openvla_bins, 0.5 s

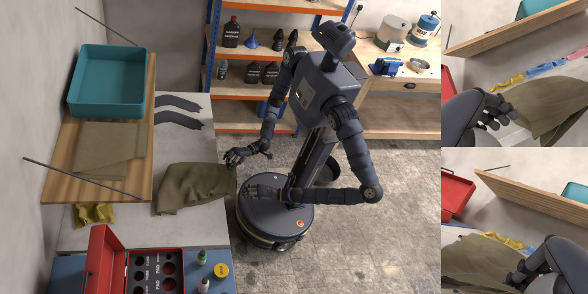R 49 102 1790, -63 77 9, -60 -41 -68, 1, tips 15 33 125, 22 49 125, 4 50 125, -12 47 122, -28 75 109. L 144 218 1676, -67 26 70, 73 39 56, 66, tips 15 -6 125, 21 -87 125, 4 -88 125, -12 -88 122, -27 -88 109. Base. Camera 2204, 13 -67 -73

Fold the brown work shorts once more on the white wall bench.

128 128 128 128 128 128 0 128 128 128 128 128 128 128 128 128 128 128 128 129 127 128 124 129 133 130 130 127 200 128 132 128 128 124 128 128 125 128 128 125 128 128 123 127 128 128 128
